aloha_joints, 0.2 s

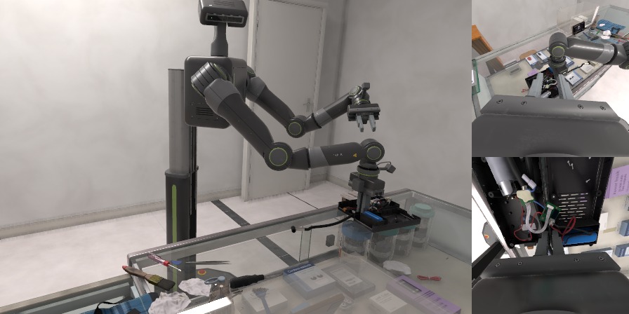R joints 45 10 58 11 -102 -32, 646 -237 31, 0 0 -100, 61 -79 0, 8. L joints 53 -1 75 58 -89 -54, 648 -61 283, 14 -87 -48, -99 -10 -11, 30. Torso joints 824. Camera 490 -1335 478, -24 93 -26, 96 26 4
[0.933, -0.026, 1.313, 1.019, -1.548, -0.947, 0.27, 0.793, 0.166, 1.014, 0.193, -1.788, -0.555, 0.07, 0.824]

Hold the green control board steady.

[0.933, -0.026, 1.311, 1.019, -1.547, -0.948, 0.27, 0.795, 0.167, 1.007, 0.194, -1.786, -0.556, 0.00, 0.824]
